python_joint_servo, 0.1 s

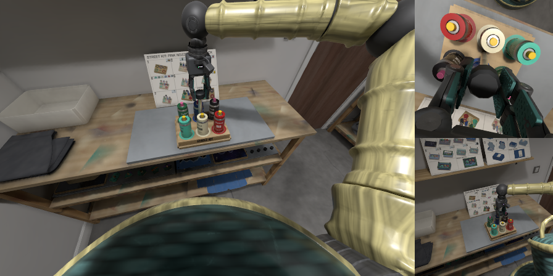R joints 119 29 79 108 -65 -86 -118, 644 9 1060, 1 0 -100, -22 98 0, 42. Torso joints 533. Camera 128 -3 1378, 65 -2 -76, -4 -100 0
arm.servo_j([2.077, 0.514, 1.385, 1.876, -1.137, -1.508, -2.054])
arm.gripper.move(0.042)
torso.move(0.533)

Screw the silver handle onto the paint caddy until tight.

arm.servo_j([2.085, 0.512, 1.377, 1.877, -1.131, -1.504, -2.008])
arm.gripper.move(0.028)
